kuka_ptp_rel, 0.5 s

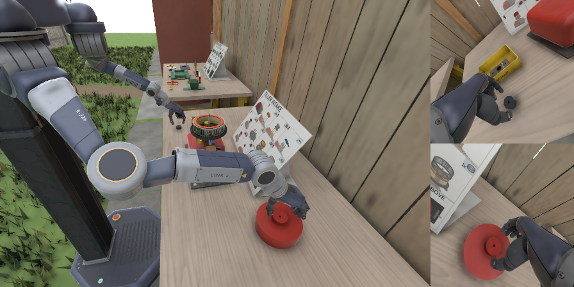R joints 41 61 -76 42 59 -40 1, 672 -356 95, 0 0 -100, 100 1 0, 67, tips 15 6 124, 21 88 125, 4 88 125, -13 89 121, -28 90 109. L joints 104 64 -127 97 39 -25 24, 377 390 49, 0 0 -100, -100 -1 0, 30, tips 15 -16 125, 15 -78 125, 7 -44 74, -10 -40 66, -21 -39 60. Torso joints 632. Base. Camera 380 -688 606, 18 81 -56, 98 -20 1

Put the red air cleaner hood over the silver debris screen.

R: PTP_REL {A1 -0.57, A2 -0.23, A3 0.20, A4 -0.95, A5 0.17, A6 0.53, A7 -0.45}
L: GRIP(30.1)
